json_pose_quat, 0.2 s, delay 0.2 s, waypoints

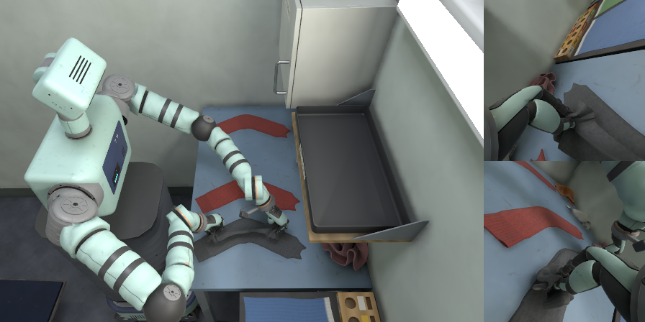R 367 -92 51, 0 0 -100, 88 47 0, 0, tips 11 30 105, 18 42 106, 3 42 105. L 585 -92 50, 0 0 -100, -89 45 0, 0, tips 13 -29 105, 18 -41 105, 3 -39 104. Base. Camera 485 -621 1072, -2 63 -77, 100 0 -2
{"right": {"position": [0.367, -0.092, 0.051], "rotation": [0.001, 0.514, 0.858, 0.000], "gripper": 0.000, "thumb": [0.011, 0.030, 0.105], "index": [0.018, 0.042, 0.106], "middle": [0.003, 0.042, 0.105]}, "left": {"position": [0.585, -0.092, 0.050], "rotation": [0.002, -0.526, 0.851, 0.000], "gripper": 0.000, "thumb": [0.013, -0.029, 0.105], "index": [0.018, -0.041, 0.105], "middle": [0.003, -0.039, 0.104]}, "base": [0.000, 0.000, 0.000]}

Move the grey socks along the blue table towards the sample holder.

{"right": {"position": [0.368, -0.108, 0.033], "rotation": [-0.001, 0.514, 0.858, -0.001], "thumb": [0.018, 0.069, 0.082], "index": [0.014, 0.017, 0.091], "middle": [0.005, 0.029, 0.097]}, "left": {"position": [0.586, -0.108, 0.032], "rotation": [0.002, -0.525, 0.851, 0.000], "thumb": [0.018, -0.068, 0.083], "index": [0.014, -0.016, 0.089], "middle": [0.005, -0.029, 0.098]}, "base": [0.000, -0.001, 0.000]}
